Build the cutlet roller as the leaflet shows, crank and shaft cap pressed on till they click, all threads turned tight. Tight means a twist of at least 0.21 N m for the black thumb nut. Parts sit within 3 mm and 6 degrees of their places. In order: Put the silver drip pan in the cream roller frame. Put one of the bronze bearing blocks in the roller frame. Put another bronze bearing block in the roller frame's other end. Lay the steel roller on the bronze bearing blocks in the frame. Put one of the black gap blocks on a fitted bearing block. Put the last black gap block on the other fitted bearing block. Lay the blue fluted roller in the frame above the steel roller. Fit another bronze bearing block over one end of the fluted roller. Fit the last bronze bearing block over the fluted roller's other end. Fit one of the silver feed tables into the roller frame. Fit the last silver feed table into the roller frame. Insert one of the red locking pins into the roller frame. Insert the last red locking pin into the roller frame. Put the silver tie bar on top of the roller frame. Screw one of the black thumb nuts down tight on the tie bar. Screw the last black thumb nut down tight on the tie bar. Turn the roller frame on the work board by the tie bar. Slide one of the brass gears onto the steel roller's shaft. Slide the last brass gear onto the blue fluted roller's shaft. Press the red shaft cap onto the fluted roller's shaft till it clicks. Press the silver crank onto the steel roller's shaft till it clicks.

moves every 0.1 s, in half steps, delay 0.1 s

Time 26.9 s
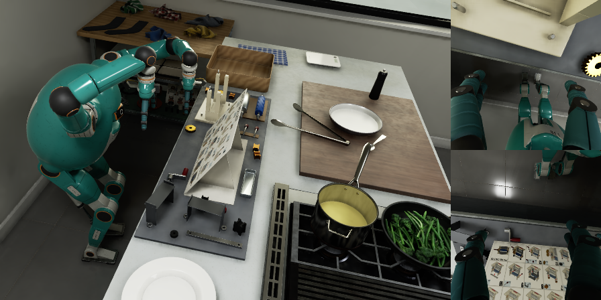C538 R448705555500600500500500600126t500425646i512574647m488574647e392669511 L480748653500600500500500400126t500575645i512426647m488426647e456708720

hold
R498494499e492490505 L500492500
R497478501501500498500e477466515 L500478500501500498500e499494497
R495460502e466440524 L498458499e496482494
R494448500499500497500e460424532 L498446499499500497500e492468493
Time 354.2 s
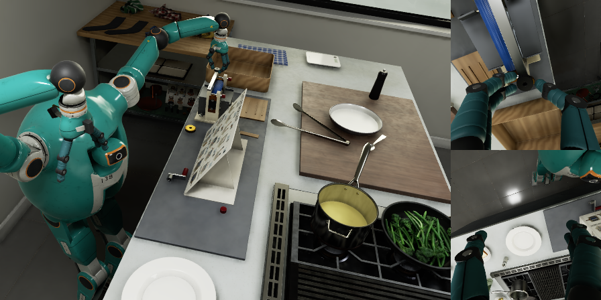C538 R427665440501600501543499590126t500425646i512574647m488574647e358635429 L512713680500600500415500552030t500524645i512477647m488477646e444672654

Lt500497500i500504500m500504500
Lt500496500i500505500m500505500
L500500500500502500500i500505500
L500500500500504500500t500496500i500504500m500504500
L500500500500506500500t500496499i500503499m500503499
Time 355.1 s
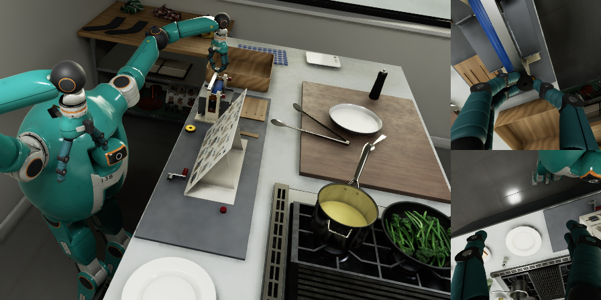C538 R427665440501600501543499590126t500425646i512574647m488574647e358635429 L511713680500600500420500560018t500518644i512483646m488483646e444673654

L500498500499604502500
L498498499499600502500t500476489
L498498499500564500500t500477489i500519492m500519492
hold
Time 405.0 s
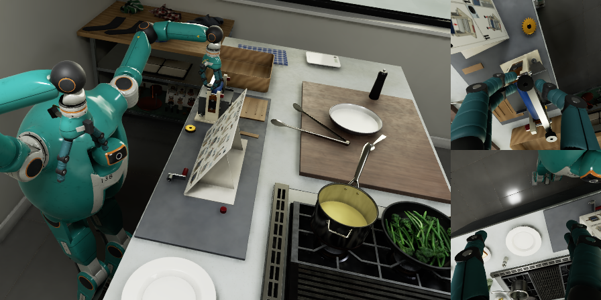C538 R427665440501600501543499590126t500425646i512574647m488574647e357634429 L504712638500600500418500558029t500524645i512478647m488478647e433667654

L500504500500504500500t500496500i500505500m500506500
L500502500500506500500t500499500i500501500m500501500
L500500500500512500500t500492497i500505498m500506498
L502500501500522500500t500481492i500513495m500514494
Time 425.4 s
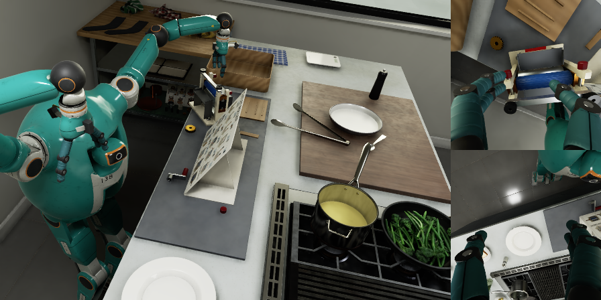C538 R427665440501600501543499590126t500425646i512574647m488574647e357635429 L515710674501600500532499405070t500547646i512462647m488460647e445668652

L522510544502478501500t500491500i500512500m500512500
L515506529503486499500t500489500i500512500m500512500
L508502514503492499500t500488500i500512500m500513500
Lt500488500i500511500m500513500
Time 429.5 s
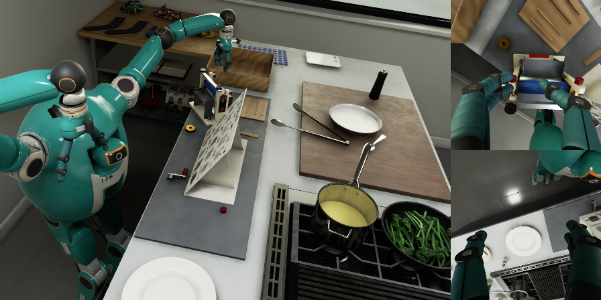C538 R427665440501600501543499590126t500425646i512574647m488574647e358635429 L517706675500600500546500411047t500533645i512469647m488469647e451669650

L481478395
L479482388
L480488386
L481494384
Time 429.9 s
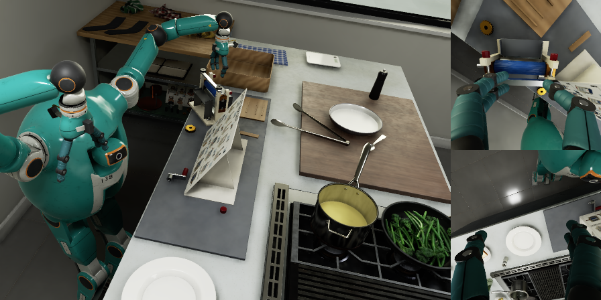C538 R427665440501600501543499590126t500425646i512574647m488574647e358635429 L513702652501600501546500411056t500537645i512464647m488464647e443668652

L479498384
L480504386
L481514389
L482530393e520508499
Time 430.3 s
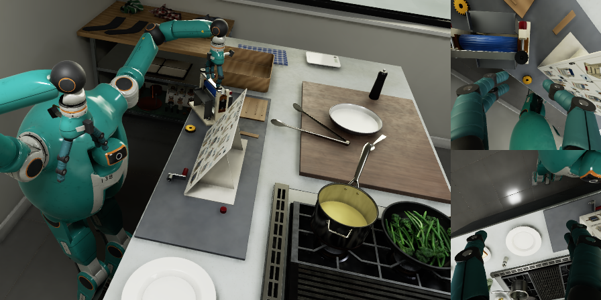C538 R427665440501600501543499590126t500425646i512574647m488574647e358635429 L508702628501600501546501411056t500537645i512464647m488464647e442667652

L483542402
L486550416
L488552434
L491542454
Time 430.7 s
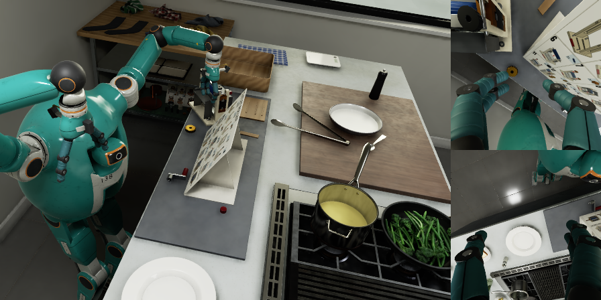C538 R427665440501600501543499590126t500425646i512574647m488574647e357634429 L504711608500600501546501411056t500537645i512464647m488464647e446668652

L495528473
L498514489498500499500
hold
hold
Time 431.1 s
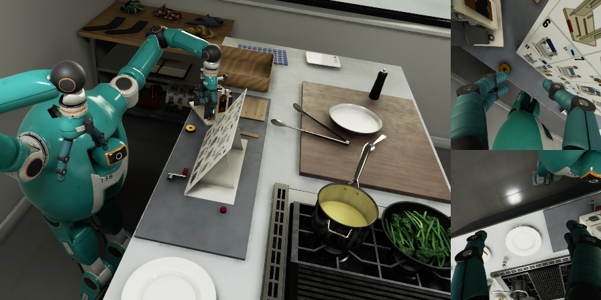C538 R427665440501600501543499590126t500425646i512574647m488574647e357634429 L504716603500600500546500411056t500537645i512464647m488464647e448668651

B500501501
B499504508
L500500500 B498511519
B496520532
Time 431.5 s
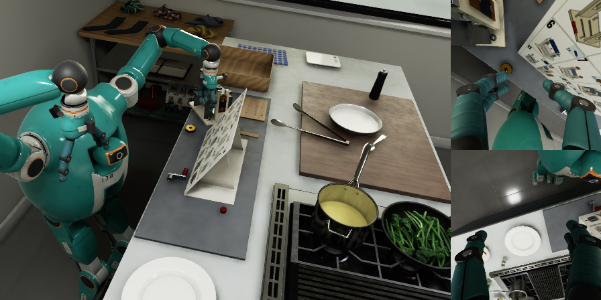C538 R428665441501600501541499591126t500425646i512574647m488574647e358634429 L503716605500600500547500412056t500537645i512464647m488464647e447668652

B495526542
B495529548
B495530549
B495529547
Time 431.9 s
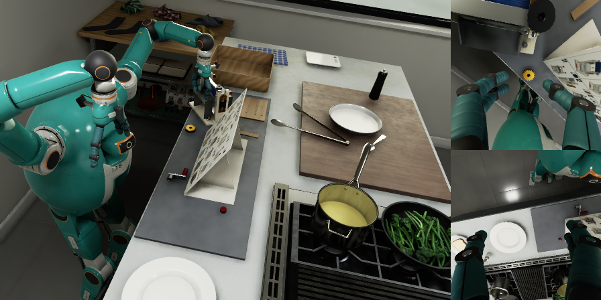C538 R442665459501600501529499596126t500425646i512574647m488574647e373634436 L495717631500600500558499419056t500537645i512464647m488464647e435668668

B495525540
B496518530
B498510517
B500504508
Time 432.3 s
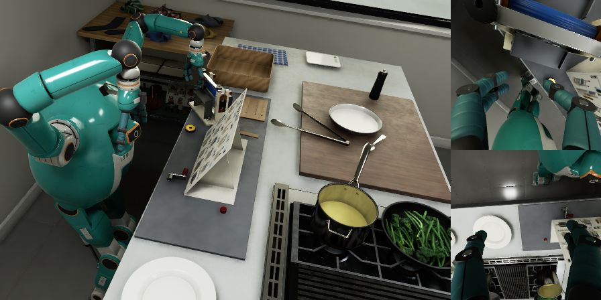C538 R452665475500600500519500598126t500425646i512574647m488574647e387634445 L485717652501600499567499426056t500537645i512464647m488464647e420668683

B501506511
B502514523
B502522536
B502528544
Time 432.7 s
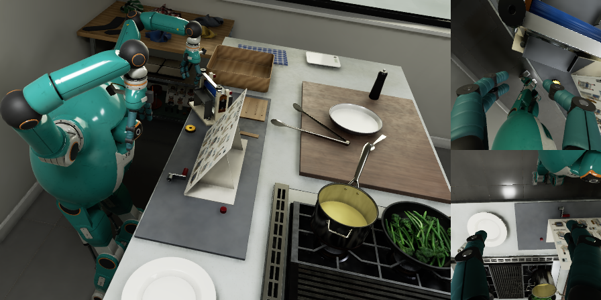C538 R457665480500600501514499599126t500425646i512574647m488574647e392634448 L481716658500600500570500429056t500537645i512464647m488464647e415668687

B502532549
B502532549
B502528545
B502523538
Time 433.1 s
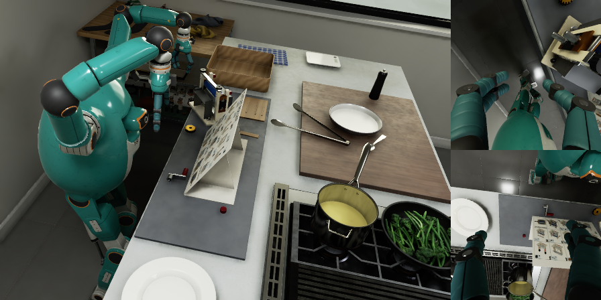C538 R469665504500600501499499600126t500425646i512574647m488574647e409634462 L468716684501600500580499440056t500537645i512464647m488464647e399668701

B502516527
B501509514
hold
hold
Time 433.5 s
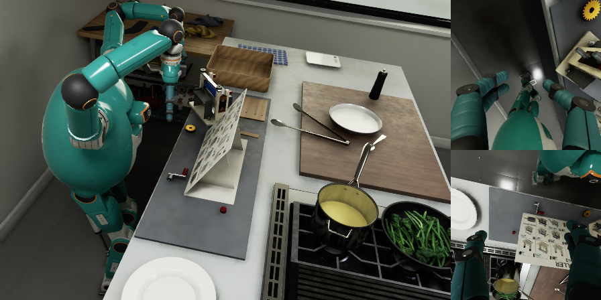C538 R474665516500600501492499600126t500425646i512574647m488574647e419634471 L460717695501600500584499446056t500537645i512464647m488464647e388668709

hold
hold
hold
L503504491500508500500
